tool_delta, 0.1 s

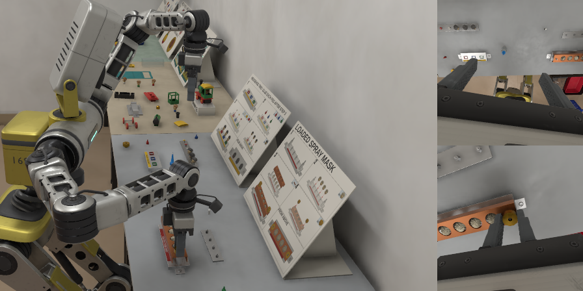R -39 807 1134, 0 100 0, 19 0 -98, 24. L -40 526 1547, 0 100 0, -2 0 -100, 110. Base. Camera 864, 3 41 91, 100 -7 0

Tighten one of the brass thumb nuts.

R500500499500501553476 L500500500
